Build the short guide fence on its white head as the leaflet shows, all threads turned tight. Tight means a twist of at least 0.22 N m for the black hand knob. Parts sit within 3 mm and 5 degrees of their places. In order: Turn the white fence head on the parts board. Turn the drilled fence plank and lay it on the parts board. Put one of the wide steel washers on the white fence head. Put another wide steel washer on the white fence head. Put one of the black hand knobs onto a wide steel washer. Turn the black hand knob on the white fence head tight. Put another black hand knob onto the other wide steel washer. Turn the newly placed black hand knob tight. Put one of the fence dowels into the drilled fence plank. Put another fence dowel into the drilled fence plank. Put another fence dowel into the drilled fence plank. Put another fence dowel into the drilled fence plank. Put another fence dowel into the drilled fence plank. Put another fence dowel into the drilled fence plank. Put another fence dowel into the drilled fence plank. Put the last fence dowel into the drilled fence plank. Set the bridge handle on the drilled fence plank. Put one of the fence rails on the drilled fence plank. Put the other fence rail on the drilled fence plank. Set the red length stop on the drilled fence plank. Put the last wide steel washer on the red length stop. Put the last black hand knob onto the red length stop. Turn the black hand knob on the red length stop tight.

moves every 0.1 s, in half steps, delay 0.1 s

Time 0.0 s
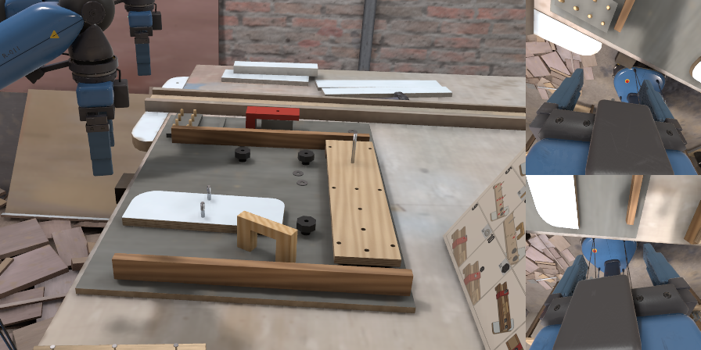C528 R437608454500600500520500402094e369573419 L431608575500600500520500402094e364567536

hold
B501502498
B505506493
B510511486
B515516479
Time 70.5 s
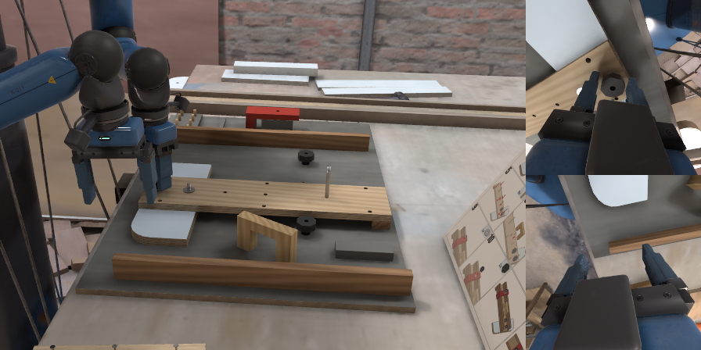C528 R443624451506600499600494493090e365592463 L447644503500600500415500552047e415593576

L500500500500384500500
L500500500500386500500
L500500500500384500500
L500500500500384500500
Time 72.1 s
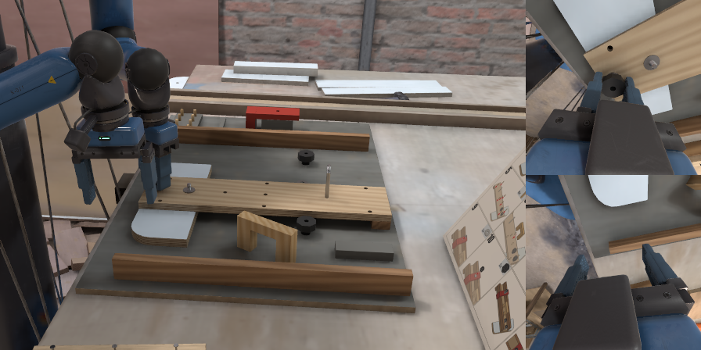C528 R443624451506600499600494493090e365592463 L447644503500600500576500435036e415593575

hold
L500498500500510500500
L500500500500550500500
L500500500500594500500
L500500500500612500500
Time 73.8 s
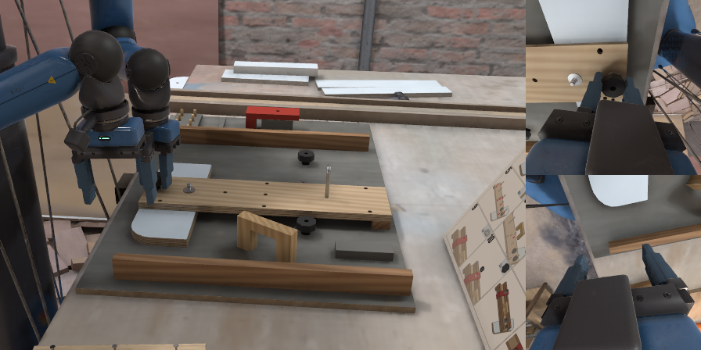C528 R443624451506600499600494493090e365592463 L447645503500600500413500549036e415593576

L500500500500616500500
L500500500500616500500
L500500500500616500500
L500500500500616500500
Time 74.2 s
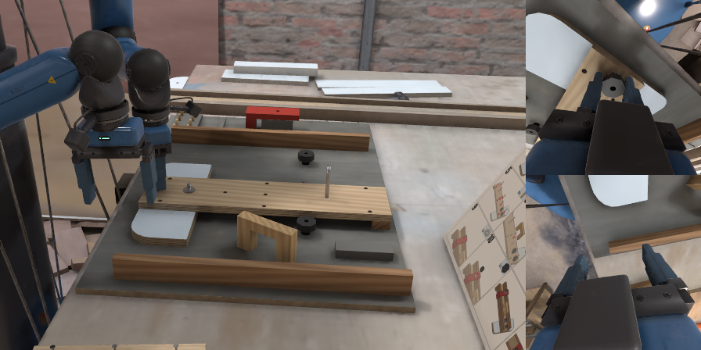C528 R443624451506600499600494493090e365592463 L447645503500600500484500599036e415593575

L500500500500616500500
L500500500500616500500
L500500500500608500500
L500500500500566500500
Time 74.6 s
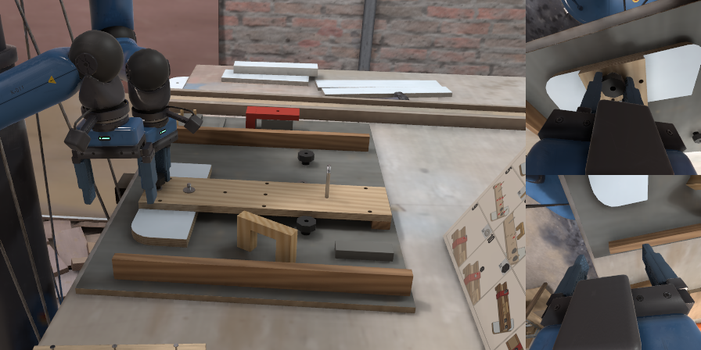C528 R443624451506600499600494493090e365592463 L447645503500600500573500568036e415593575

L500500500500522500500
hold
hold
L500500500500500500511
hold
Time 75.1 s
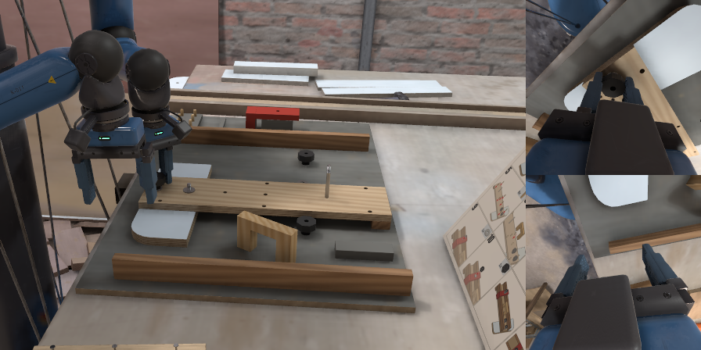C528 R443624451506600499600494493090e365592463 L447645503500600500579500561036e415593575

hold
hold
L500498500500492500500
L500498500500452500500
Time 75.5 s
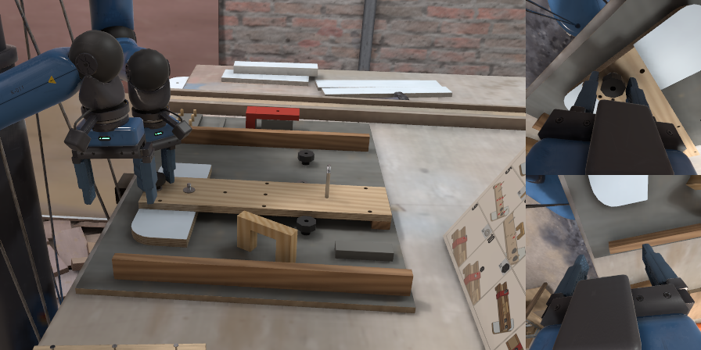C528 R443624451506600499600494493090e365592463 L447645503500600500578500563047e415593575

L500500500500408500500
L500500500500388500500
L500500500500386500500
L500500500500386500500
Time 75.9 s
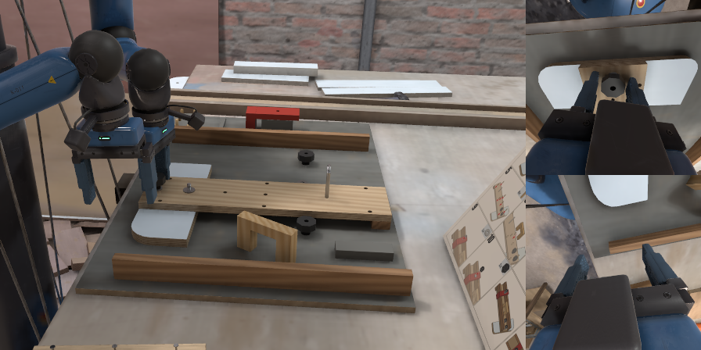C528 R443624451506600499600494493090e365592463 L447645503500600500511500599047e415593575

L500500500500386500500
L500500500500386500500
L500498500500384500500
L500498500500384500500
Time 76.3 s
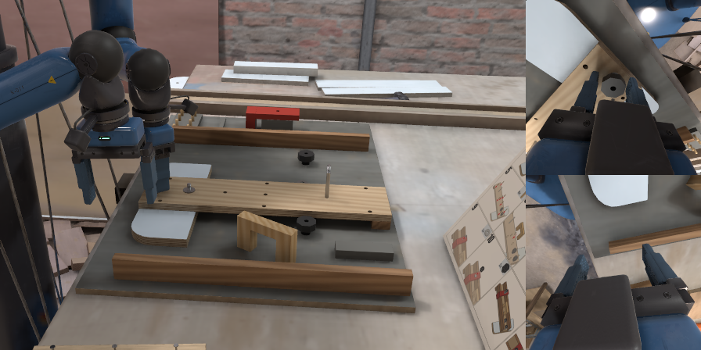C528 R443624451506600499600494493090e365592463 L447645503500600500430500571047e415593576

L498500501500386500500
L498500501500386500500
L500500500500386500500
L500500500500386500500
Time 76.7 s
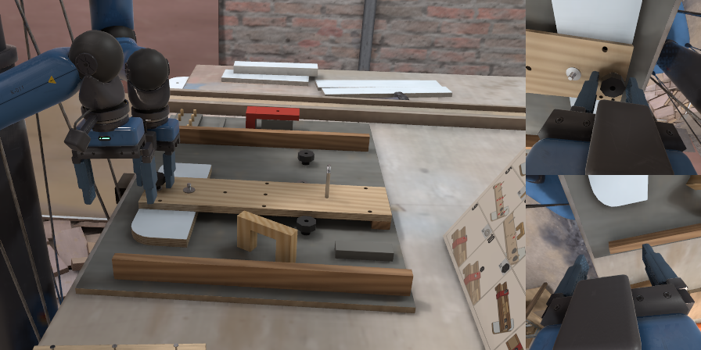C528 R443624451506600499600494493090e365592463 L447645503500600500402500480047e415593576

L500500500500386500500
L500500500500386500500
L500500500500386500500
L500498500500386500500
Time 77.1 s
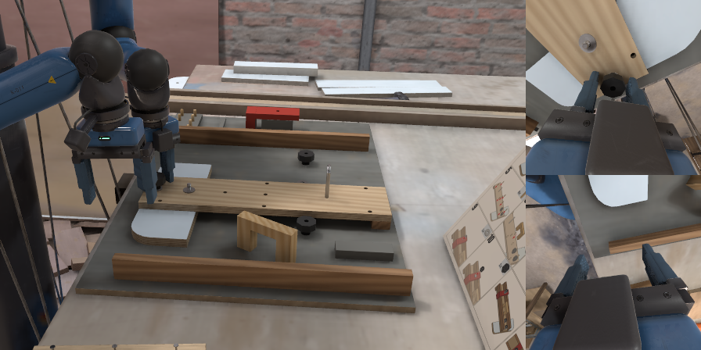C528 R443624451506600499600494493090e365592463 L447645503500600500444500417047e415593576

L500498500498386501500
L500500500498386501500
L500500500500384500500
L500500500500384500500
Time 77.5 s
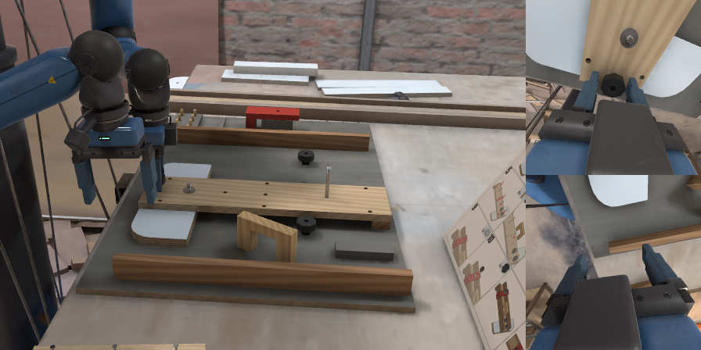C528 R443624451506600499600494493090e365592463 L447645503500600500529500404047e415593576

L500500500500386500500
L500500500500386500500
L500498500500394500460
L500498500500436500460
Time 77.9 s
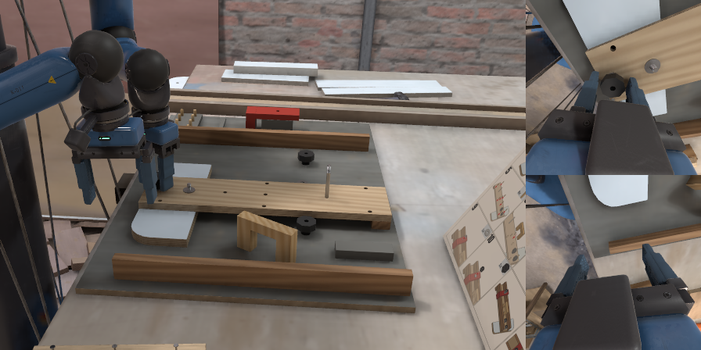C528 R443624451506600499600494493090e365592463 L447645503500600500593500464047e416593575

L500500500500478500460
hold
L500500500500500500463
hold
L500500500500508500500
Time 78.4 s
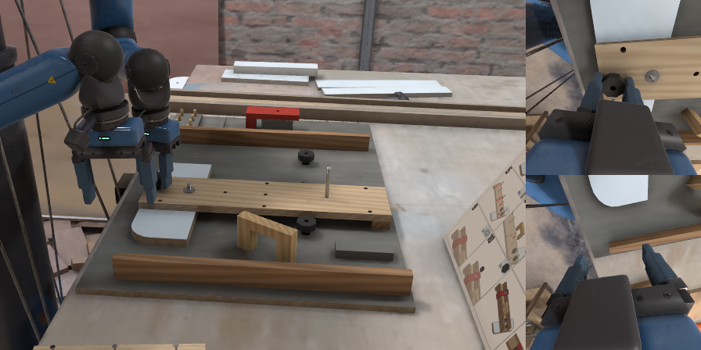C528 R443624451506600499600494493090e365592463 L447645503500600500595500468036e416593575

L500500500500546500500
L500500500500586500500
L500500500500602500500
L500500500500606500500
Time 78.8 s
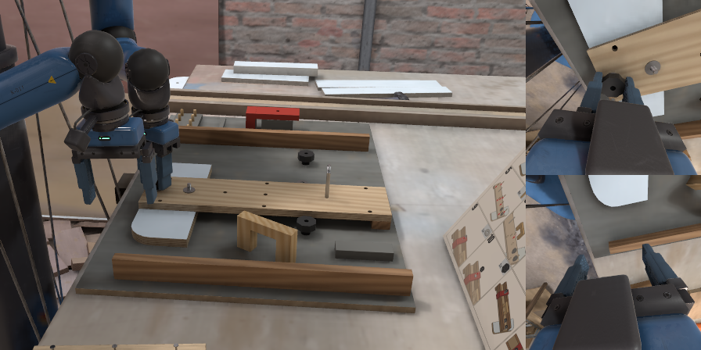C528 R443624451506600499600494493090e365592463 L447645503500600500572500430036e416593575

L500500500500606500500
L500500500500606500500
L500500500500606500500
L500500500500608500500
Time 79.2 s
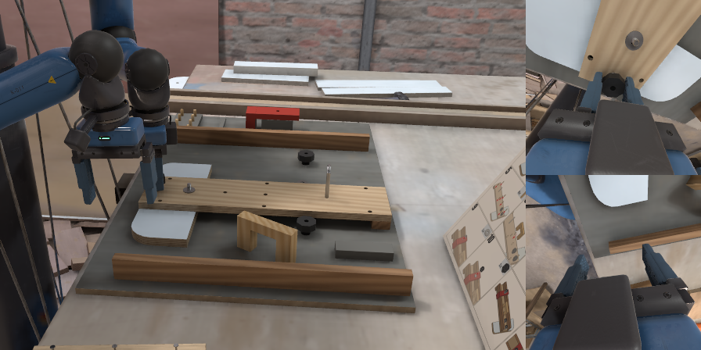C528 R443624451506600499600494493090e365592463 L447645503500600500498500400036e415593576

L500500500500608500500
L500500500500606500500
L500500500500606500500
L500500500500606500500
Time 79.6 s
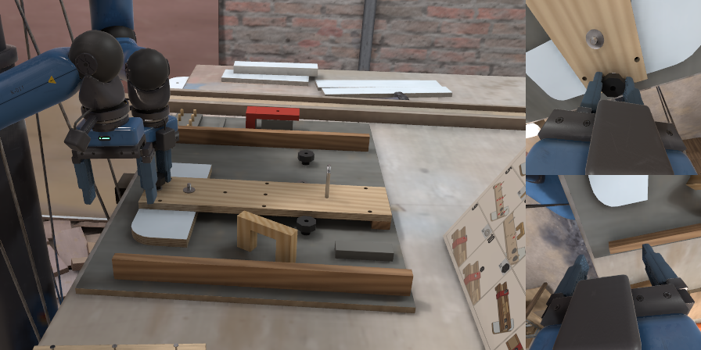C528 R443624451506600499600494493090e365592463 L447645503500600500425500434036e415593576

L500500500500606500500
L500500500500606500500
L500500500500606500500
L500500500500606500500
